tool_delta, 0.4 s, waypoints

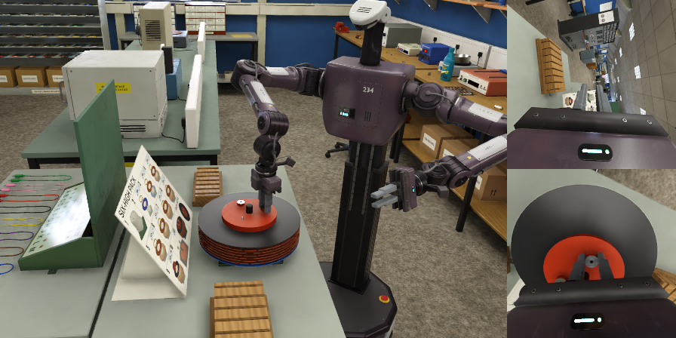R 50 707 1181, 0 100 0, 51 0 -86, 23. L 328 538 942, -85 7 -52, -19 -96 19, 16. Base. Camera 1680, 1 44 90, 100 -2 0

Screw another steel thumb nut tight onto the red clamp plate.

R498501502500500602477 L500500500 B500500500
